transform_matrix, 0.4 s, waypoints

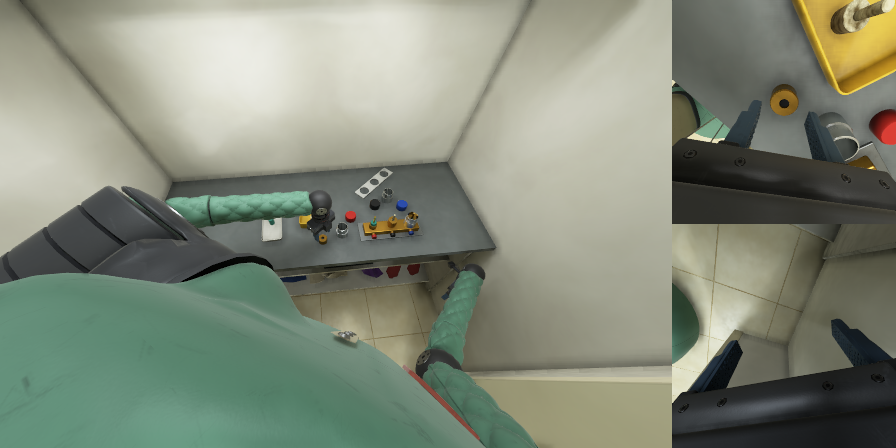R 732 -233 577, 0 0 -100, 95 -30 0, 110. L 505 374 864, 0 0 -100, 99 -17 0, 54. Base. Head 34 55. Camera 120 45 1677, 47 31 -83, 56 -83 0
right matrix: 0.302 0.953 0.001 0.732 0.953 -0.302 -0.003 -0.233 -0.002 0.002 -1.000 0.577; gripper: 0.110
left matrix: 0.171 0.985 0.000 0.505 0.985 -0.171 0.002 0.374 0.002 0.000 -1.000 0.864; gripper: 0.054
base: 0.000 0.000 0.000
head: 0.591 0.967

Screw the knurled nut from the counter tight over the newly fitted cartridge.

right matrix: 0.302 0.953 0.002 0.732 0.953 -0.302 -0.003 -0.233 -0.002 0.002 -1.000 0.577
left matrix: 0.171 0.985 0.001 0.504 0.985 -0.171 0.002 0.375 0.002 0.000 -1.000 0.814
